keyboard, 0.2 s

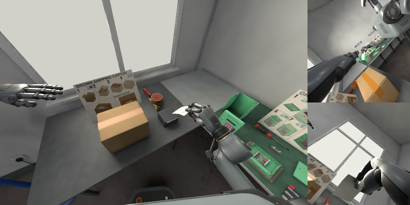R 170 381 316, -45 47 76, -25 -88 40, 0, tips 16 40 123, 24 51 125, 6 54 124, -14 42 56. L -429 307 265, 43 90 7, -89 44 -14, 28, tips 58 -103 74, 33 -142 97, 6 -153 101, -22 -144 97. Base. Head -5 46. Camera 677, 0 72 70, 100 0 0

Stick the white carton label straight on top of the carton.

R> a28 r21 s1 q8 l1 L> d8 f14 s5 q2
